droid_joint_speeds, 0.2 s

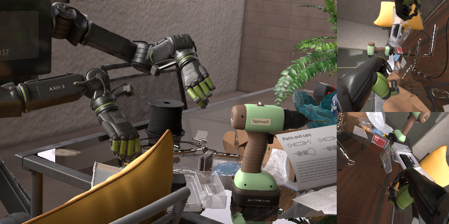R joints 59 15 -70 88 22 -86 72, 551 -24 3, 6 0 -100, 99 -14 5, 0, tips 18 36 106, 20 53 108, 7 44 67, -9 40 59, -21 40 54. L joints 55 47 -45 94 59 -56 -39, 610 250 118, 56 24 -80, -47 88 -6, 13, tips 17 -27 106, 17 -67 107, 7 -43 74, -10 -40 66, -21 -40 59. Torso joints 266. Camera 1436 -1062 481, -57 78 -24, 80 60 7

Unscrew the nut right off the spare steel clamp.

[-0.01, 0.10, -0.01, 0.06, 0.08, 0.20, -0.20, 1.00, 0.000, 0.000, 0.000, 0.000, 0.000, 0.000, 0.000, 0.000, -0.007, -0.002, 0.002, -0.008, -0.001, 0.002, -0.005, 0.00, 0.00, 0.00, 0.00, 0.00, 0.00, 0.00, 0.86, 0.000, 0.000, 0.000, 0.000, 0.000, 0.000, 0.000, 0.000, 0.000, 0.000, 0.000, 0.000, 0.000, 0.000, 0.000, 0.000]
